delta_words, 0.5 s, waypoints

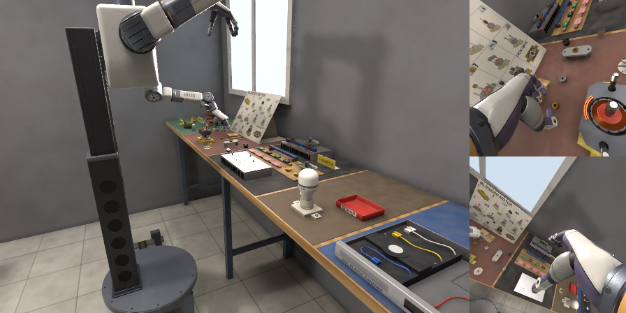R -55 -136 1350, 0 100 0, 91 0 40, 96, tips 15 -12 123, 21 106 124, 4 106 125, -13 107 122, -28 104 102. L -94 390 1663, -4 100 -9, -94 0 35, 18, tips 17 -24 107, 17 -70 108, 6 -44 75, -10 -40 66, -22 -39 60. Camera 1237, -1 31 95, 100 3 0

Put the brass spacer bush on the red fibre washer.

R right 0 L right 1 down 50 away 1 tipaway 0t499500500i500500500m500500499r500500500l501499499
